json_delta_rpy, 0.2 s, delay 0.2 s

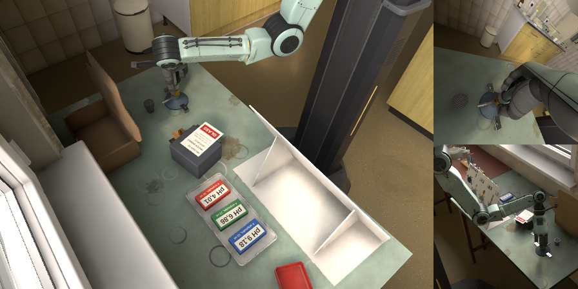R 507 -212 85, 0 0 -100, -51 -86 0, 37, tips 19 28 148, 30 84 150, 8 84 150, -14 48 80. Camera 782 594 855, -29 -52 -80, -87 49 0

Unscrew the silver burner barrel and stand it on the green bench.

{"arm": {"position": {"x": 0.2, "y": -0.5, "z": -0.1}, "grip": 0.29, "thumb": {"thumb_x": -0.3, "thumb_y": 2.7, "thumb_z": 1.0}, "index": {"index_x": 0.0, "index_y": -3.9, "index_z": 0.0}, "middle": {"middle_x": 0.0, "middle_y": -3.0, "middle_z": 0.0}}}
